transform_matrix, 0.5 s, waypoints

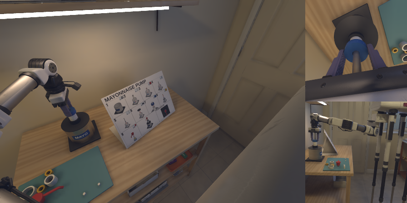R 830 33 209, 1 1 -100, -97 22 -1, 49. Base. Camera 239 -49 638, 62 -44 -65, -58 -82 0
matrix: -0.224 -0.975 0.009 0.830 -0.975 0.224 0.005 0.033 -0.007 -0.008 -1.000 0.209; gripper: 0.049
base: 0.000 0.000 0.000

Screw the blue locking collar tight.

matrix: -0.765 -0.644 0.002 0.830 -0.644 0.765 0.005 0.033 -0.005 0.003 -1.000 0.208; gripper: 0.038
